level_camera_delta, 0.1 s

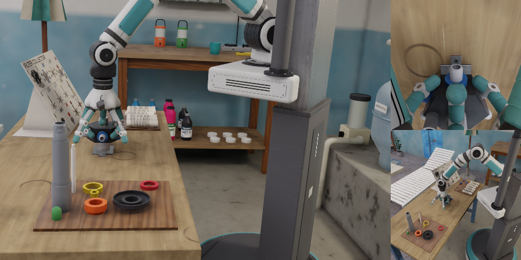R -263 417 1363, -1 100 1, -69 -1 73, 99, tips 0 -119 127, 110 -36 130, 20 27 145, 13 -17 93, -30 -11 145. Base. Camera 482, 2 27 96, 100 -6 0

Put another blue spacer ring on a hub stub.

R500500500500500500501t500500500i501500499m500501502r500500500l502501501 B500500500
